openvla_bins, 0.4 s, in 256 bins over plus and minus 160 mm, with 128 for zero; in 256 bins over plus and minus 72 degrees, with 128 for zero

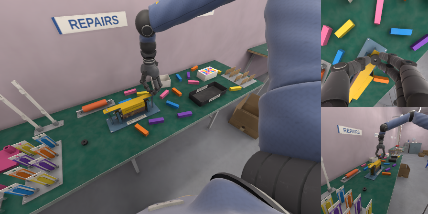R -59 -104 747, 0 71 71, 86 36 -36, 19, tips 0 -22 175, 15 21 177, -15 19 177. Base. Camera 1372, 0 -71 -71

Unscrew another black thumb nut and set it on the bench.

128 129 127 128 75 74 8 128 128 128 128 128 128 128 128 128 128 128 128
